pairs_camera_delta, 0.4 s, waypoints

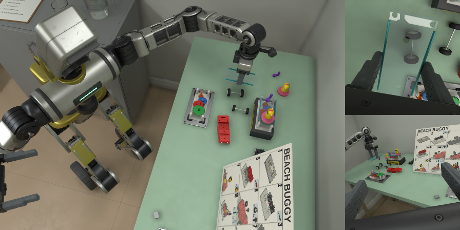R -344 146 677, 95 -22 20, 30 79 -53, 110. L 271 -156 1091, 1 52 86, -29 82 -49, 58. Base. Camera 961, -1 -52 -85

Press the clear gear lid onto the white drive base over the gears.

R: position x=+0 y=+0 z=+0 | L: position x=-47 y=+33 z=-13 rotation rx=+0.3 ry=+16.1 rz=+26.4 grip=-10 | base forward=+0 left=+0 turn_left=+0.0
